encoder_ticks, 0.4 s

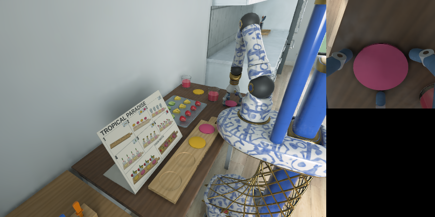R joints 50 34 -10 128 17 19 -74, 245 -303 14, 0 0 -100, 100 0 0, 99, tips 0 -58 147, 50 29 146, -50 29 146. Torso joints 592. Base. Camera 2 929 691, 48 -71 -52, -84 -54 -4
2616,2440,1938,3500,2240,2266,1208,99,0,-58,147,50,29,146,-50,29,146,592,0,0,2048

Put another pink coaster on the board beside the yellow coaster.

2615,2442,1937,3500,2240,2264,1209,89,0,-54,147,45,26,146,-45,26,146,592,0,0,2048
